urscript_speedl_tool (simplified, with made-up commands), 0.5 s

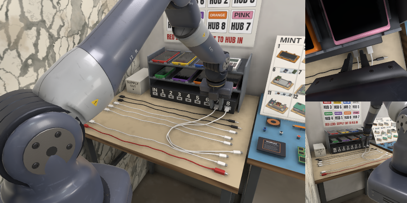R 230 434 709, 15 95 26, 87 0 -49, 24. Base. Camera 471, -3 49 87, 100 7 0

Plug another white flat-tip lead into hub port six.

speedl(in_tool([-0.016, -0.007, -0.063, 0.03, 0.00, -0.10]), a=5)
rq_move(200)
set_base([0.000, 0.000, 0.000])
